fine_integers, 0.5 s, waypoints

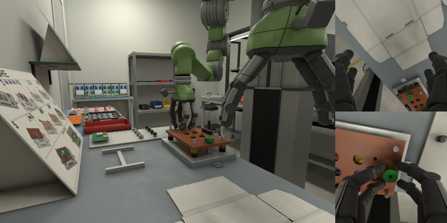R 352 -8 71, 0 -1 -100, 18 -98 1, 19, tips 18 -18 147, 18 18 147, -18 18 147, -18 -18 147. L 404 398 174, 0 0 -100, 83 -56 0, 126, tips 18 74 147, 18 -74 147, -18 -74 147, -18 74 147. Base. Camera 661 585 228, -38 -91 -16, -92 39 -1
35199,-778,7063,31220,2879,-56,1922,1828,-1765,14687,1842,1756,14686,-1842,1792,14678,-1842,-1811,14670,40367,39801,17367,27707,14760,24,12610,1842,7400,14657,1842,-7408,14653,-1842,-7408,14653,-1842,7408,14653,0,0,0

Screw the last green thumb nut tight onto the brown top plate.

35221,-767,7064,30761,6417,-9,1991,1821,-1809,14656,1842,1843,14689,-1842,1782,14682,-1842,-1804,14686,40363,39775,17350,27748,14668,14,12610,1842,7401,14657,1842,-7409,14653,-1842,-7409,14653,-1842,7409,14653,-70,28,1
